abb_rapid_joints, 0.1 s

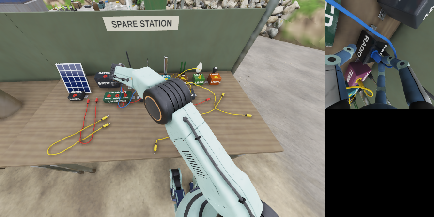R joints -37 48 55 -57 38 71, 689 400 91, 74 2 -67, 67 0 74, 46, tips 0 -67 147, 7 10 147, -8 11 147. Torso joints 141. Base. Head -3 54. Camera 54 205 582, 58 -3 -81, -5 -100 0
MoveAbsJ [-37.5,48.4,54.9,-56.6,37.5,71.3], vmax, fine, tool0;
g_MoveTo 45.6;
Set_thumb [0.0,-66.7,146.7];
Set_index [7.4,9.6,147.0];
Set_middle [-8.4,10.7,147.2];
Set_torso [141.4];
Set_base [0.0,0.0,0.0];
Set_head [-2.9,54.4];

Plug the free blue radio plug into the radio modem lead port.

MoveAbsJ [-37.2,50.3,53.4,-55.1,38.1,69.9], vmax, fine, tool0;
g_MoveTo 30.6;
Set_index [-5.5,-7.4,138.0];
Set_middle [2.6,-7.4,138.1];
Set_base [0.3,0.0,0.0];
Set_head [-3.0,54.3];
